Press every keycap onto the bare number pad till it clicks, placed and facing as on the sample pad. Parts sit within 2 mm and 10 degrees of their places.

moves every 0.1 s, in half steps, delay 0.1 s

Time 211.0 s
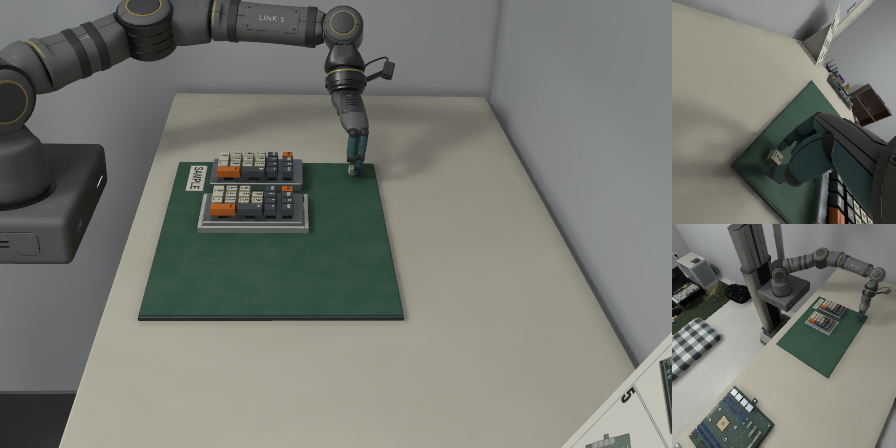C528 R513645568500600500511500401013t513521604i513557606m505537563e429598592

Rt500502500i500496500
R500500498t500504500i500494500
hold
Rt500504500i500494500
Rt500503500i501494500
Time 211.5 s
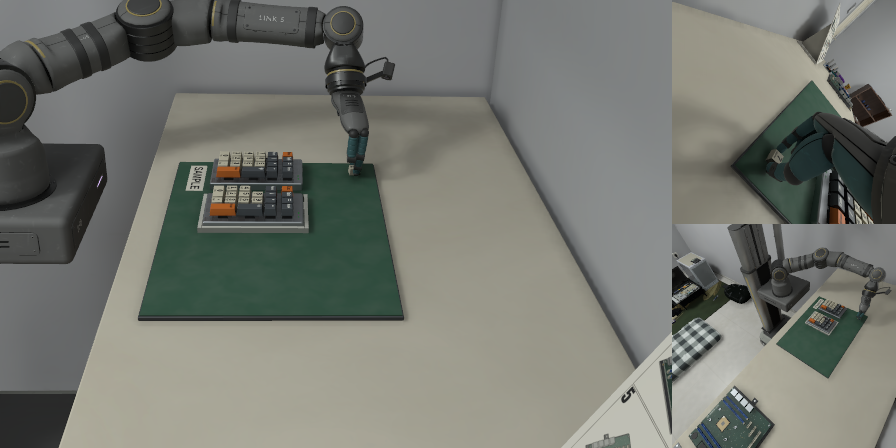C528 R513645568500600500511500401008t513524604i513553606m505537563e429598592

R500498498t500504500
R500492500t500502499i501495498m500500499
R498482498502498500500t501507498i501492497m500500498
R495470495502490500500t501511496i501489495m500500497
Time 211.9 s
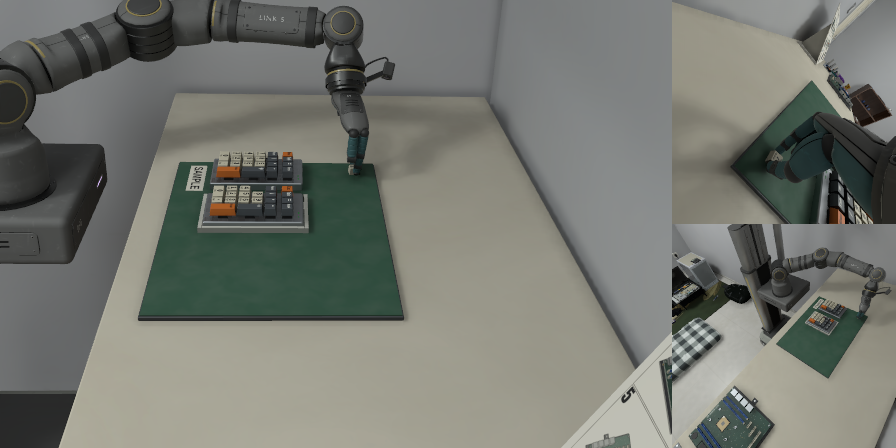C528 R513644568500600500511500401005t513525605i513550606m505537563e429598592

R491460491502478500500
R482464483500454500500t501512497m500500497e444450541
R471472474500428500500t501511497i502490497e420430549
R457468464500400500500m500500497
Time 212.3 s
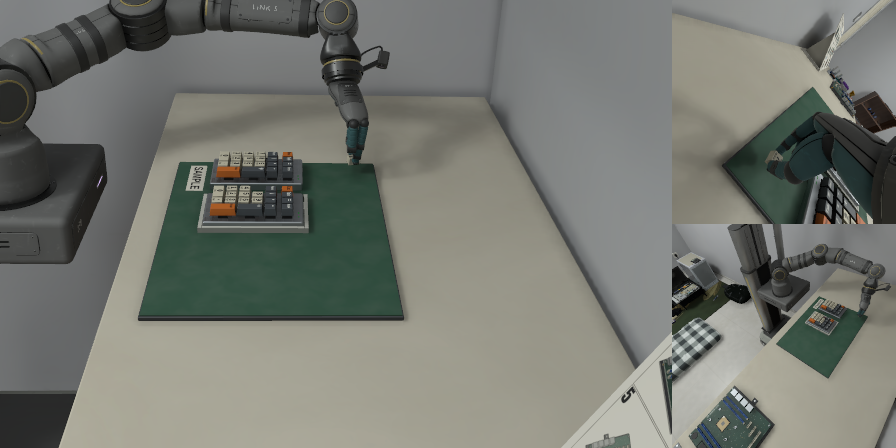C528 R512640567500600501522501402004t513526604i513549605m506537560e425593594

R446464456500380500500
R439470449498366500500
R437488447498362500500i501489496m500500498
R440500451498364500500
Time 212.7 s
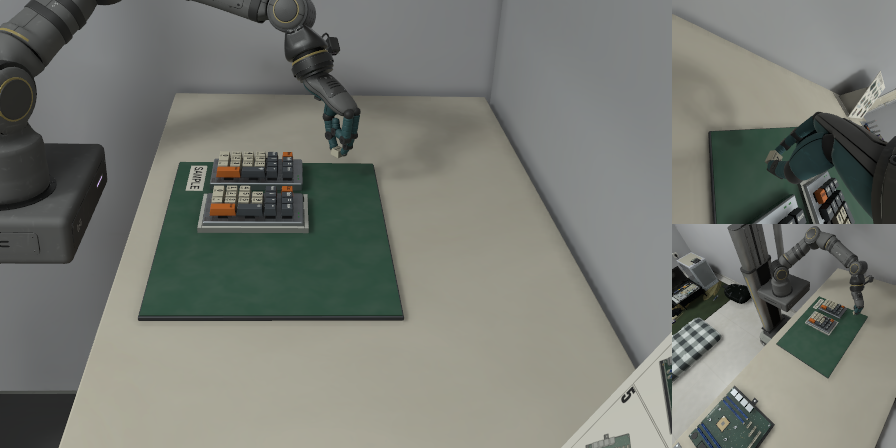C528 R505634561499600502572502431004t513526604i514549606m506537557e409574595

R446498456498370498500
R449490459499374496500m500500498
R452484457499376494500
R452486455501372494500
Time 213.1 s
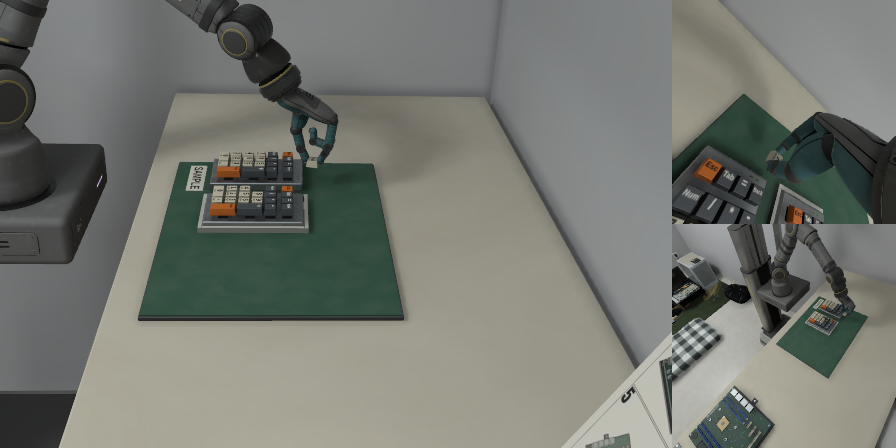C528 R495635554497600501600503496004t513526604i513549605m506537555e402554567

R450492455503366496500m500501498
R448496452503360496500e554526459
R446498450504358499500
R444502450504362501500
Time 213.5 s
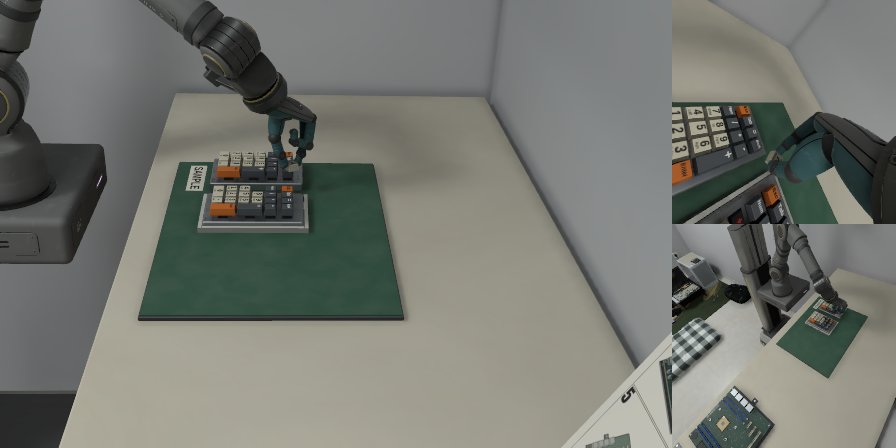C528 R487634547499600498579502562005t513526604i513549605m506538553e403553555

R448504452504374503500
R455504459504394503500
R468504469502420502500
R479504479502448502500
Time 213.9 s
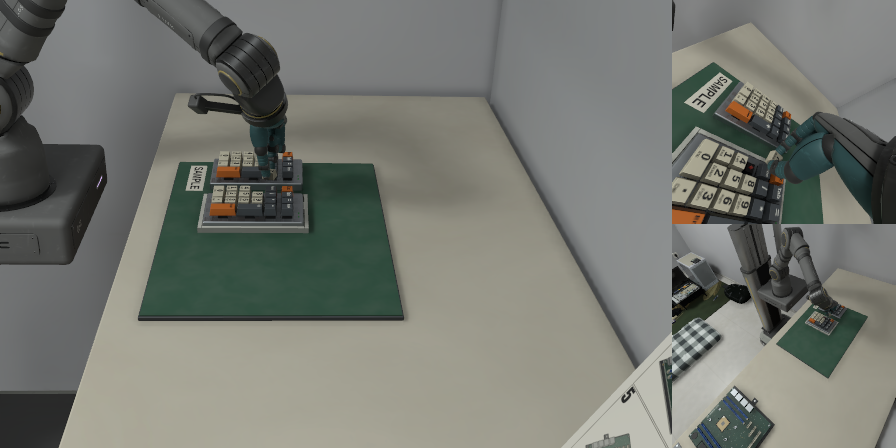C528 R479634540501600499520501598005t513526604i513549605m506538552e413559550

R488510488502472502500
R493514495
R498514498500496502500
hold
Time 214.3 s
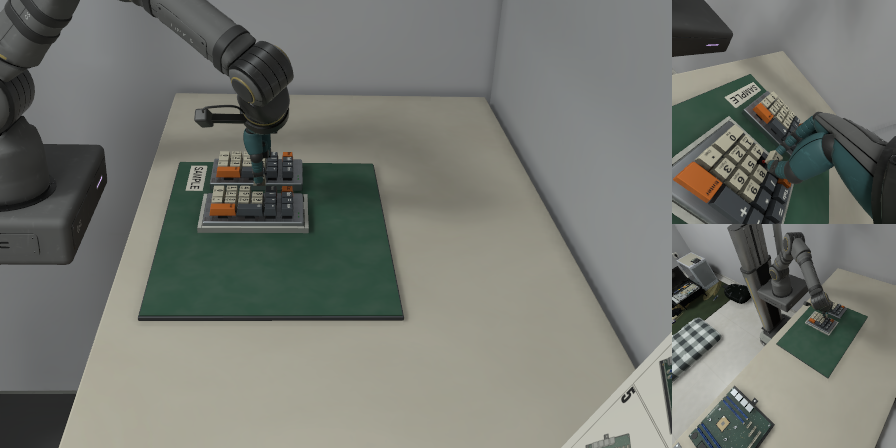C528 R477635537500600500498500600005t513526604i513549605m506538552e417562548

hold
hold
hold
R498504500t502509498i502490497
R496506501500502500500t501508498i501492497
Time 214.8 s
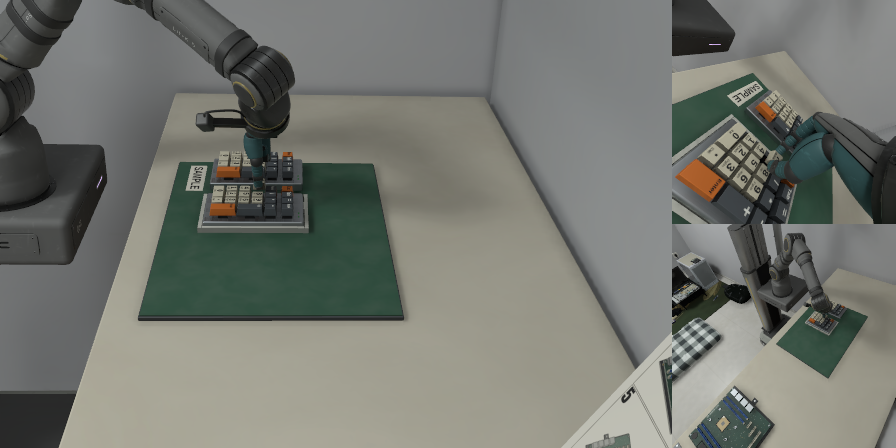C528 R477637537500600500497500600005t513526604i513549605m506538552e418563548

R496508501t501507499i501493498
R498506500t501506498i501494498m500499501
R500504500t501506499i501495499m500499502
Rt501505499
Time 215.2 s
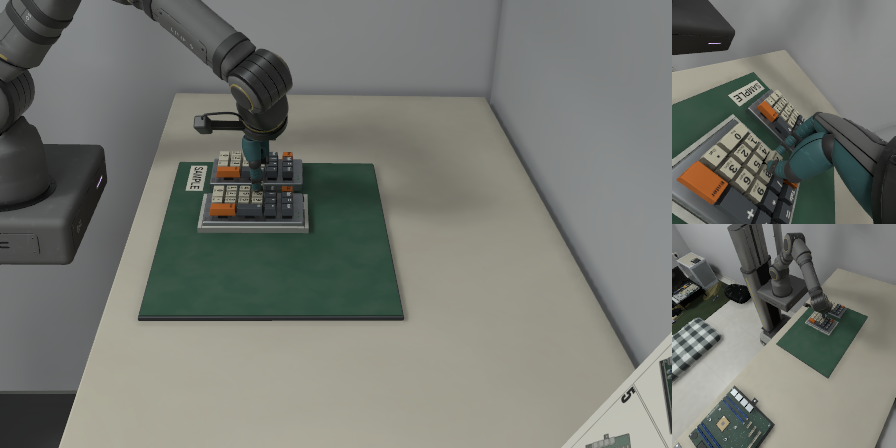C528 R476638537500600500498500600005t513526604i513549606m506538553e417562548

R500502500m500500502
hold
Rt500504499i500495498m500500502
hold
hold
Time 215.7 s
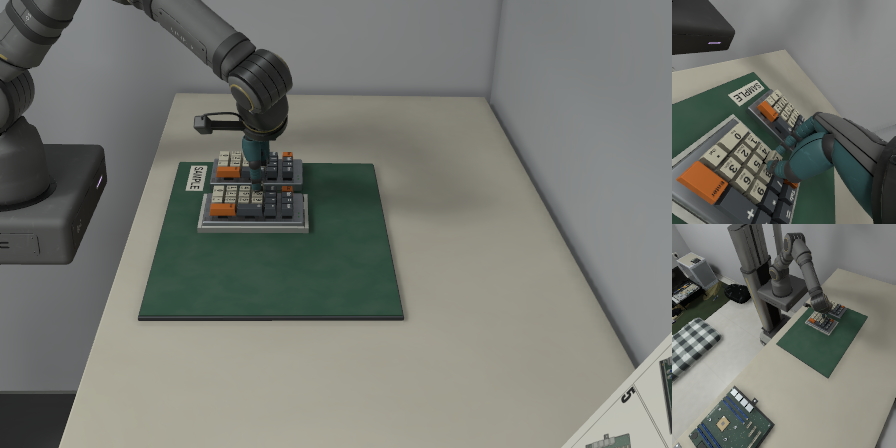C528 R476638537500600499498501600005t513525605i513549606m506537556e417563548

R500502500500496500500
R500500500500494500500i501496499
Rm500500501
hold
